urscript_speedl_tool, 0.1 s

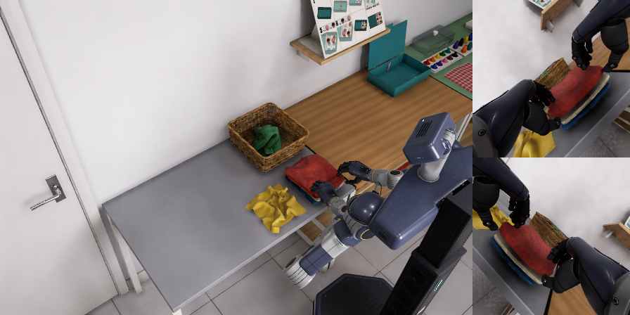R 477 1506 1294, -41 84 35, -72 -53 45, 35, tips 15 22 124, 21 72 125, 4 72 125, -12 72 121, -28 74 110. L 363 1507 1205, -24 84 49, 26 54 -80, 34, tips 15 -22 124, 21 -71 125, 4 -72 125, -12 -71 122, -28 -74 109. Base. Camera 2389, 0 73 69, 100 0 0

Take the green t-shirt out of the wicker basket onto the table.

speedl(in_tool([-0.006, 0.008, -0.016, 0.09, 0.04, 0.02]), a=5) # right
rq_move(163) # right
set_thumb([0.000, 0.000, 0.000]) # right
set_index([0.000, 0.000, 0.000]) # right
set_middle([0.000, 0.000, 0.000]) # right
set_ring([0.000, 0.000, 0.000]) # right
set_little([0.000, 0.000, 0.000]) # right
speedl(in_tool([-0.002, -0.007, -0.016, -0.10, 0.02, 0.00]), a=5) # left
rq_move(164) # left
set_thumb([0.000, 0.000, 0.000]) # left
set_index([0.000, 0.000, 0.000]) # left
set_middle([0.000, 0.000, 0.000]) # left
set_ring([0.000, 0.000, 0.000]) # left
set_little([0.000, 0.000, 0.000]) # left
set_base([0.000, 0.000, 0.00])
